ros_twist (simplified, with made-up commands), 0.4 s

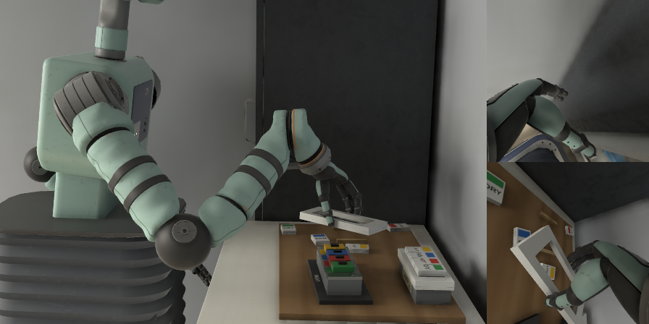R 518 -158 942, 26 -22 -94, 65 76 0, 55, tips 13 3 105, 18 70 105, 3 71 105. L 200 216 673, 63 -58 -51, -28 -79 54, 81, tips 13 10 103, 18 -89 104, 3 -89 105. Base. Camera 417 -1433 1301, -7 98 -20, 100 7 0

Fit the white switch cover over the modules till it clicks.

right_twist: {linear: {x: -0.014, y: -0.141, z: 0.014}, angular: {x: 0.00, y: 0.00, z: -0.71}}
right_gripper: {position: 0.040}
right_thumb: {thumb_x: 0.000, thumb_y: 0.000, thumb_z: 0.000}
right_index: {index_x: 0.000, index_y: 0.000, index_z: 0.000}
right_middle: {middle_x: 0.000, middle_y: 0.000, middle_z: 0.000}
left_twist: {linear: {x: 0.000, y: 0.000, z: 0.000}, angular: {x: 0.00, y: 0.00, z: 0.00}}
left_gripper: {position: 0.081}
left_thumb: {thumb_x: 0.000, thumb_y: 0.000, thumb_z: 0.000}
left_index: {index_x: 0.000, index_y: 0.000, index_z: 0.000}
left_middle: {middle_x: 0.000, middle_y: 0.000, middle_z: 0.000}
cmd_vel: {linear: {x: 0.000, y: 0.000}, angular: {z: 0.000}}
